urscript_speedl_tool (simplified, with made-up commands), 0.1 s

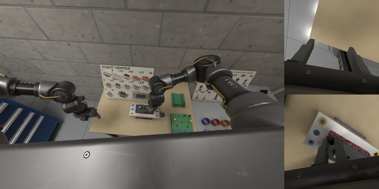R 80 680 261, 0 100 1, -76 0 -65, 14. L -334 642 198, 0 100 0, 100 0 6, 76. Base. Camera 793, 0 86 51, 100 0 0

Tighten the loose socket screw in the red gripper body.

right: speedl(in_tool([0.002, 0.004, -0.009, -0.01, -0.01, -2.06]), a=5)
right: rq_move(222)
left: speedl(in_tool([0.000, 0.000, 0.000, 0.00, 0.00, 0.00]), a=5)
left: rq_move(79)
set_base([0.000, 0.000, 0.00])
